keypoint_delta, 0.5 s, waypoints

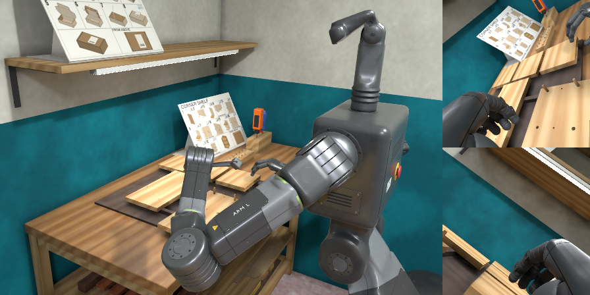R 165 617 1381, -73 63 24, -61 -77 18, 34, tips 15 22 124, 21 71 126, 4 71 125, -12 72 122, -28 74 109. L -43 524 1070, -2 97 26, 8 26 -96, 70, tips 15 -4 124, 21 -89 125, 4 -89 125, -13 -90 121, -28 -92 108. Base. Camera 689, 1 34 94, 100 -3 0

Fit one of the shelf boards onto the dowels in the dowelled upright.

R520516518483489497491476510t500500501i500500500m500499500r500501500l500501500 L500500500500499504500501496t500500501i500500500m500500500r500500500l500501500 B500500500
